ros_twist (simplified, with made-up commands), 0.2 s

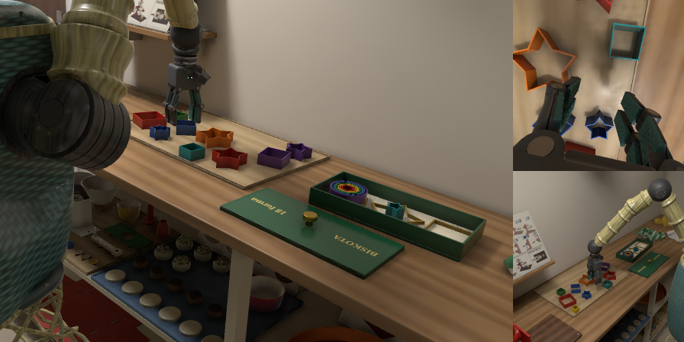R 666 -17 93, 0 0 -100, -90 44 0, 62. Base. Camera -545 -835 533, 84 40 -37, 46 -88 9

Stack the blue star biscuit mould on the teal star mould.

twist: {linear: {x: 0.025, y: 0.224, z: -0.018}, angular: {x: -0.02, y: 0.01, z: -0.09}}
gripper: {position: 0.062}
cmd_vel: {linear: {x: 0.000, y: 0.000}, angular: {z: 0.00}}
